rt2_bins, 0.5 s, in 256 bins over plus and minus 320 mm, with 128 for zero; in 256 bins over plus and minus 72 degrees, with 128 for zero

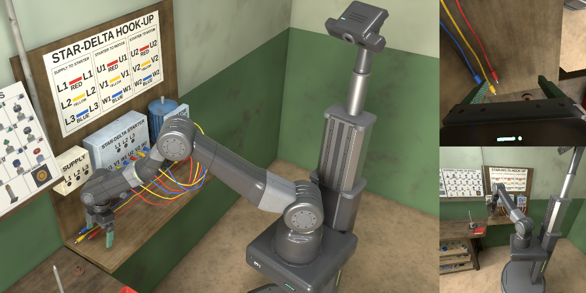R 441 -569 784, 17 -4 -98, 2 100 -4, 110. Base. Camera 939 465 1903, -60 -56 -57, -68 73 0

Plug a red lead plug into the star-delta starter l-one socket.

0 129 127 123 128 128 128 0 128 128 128
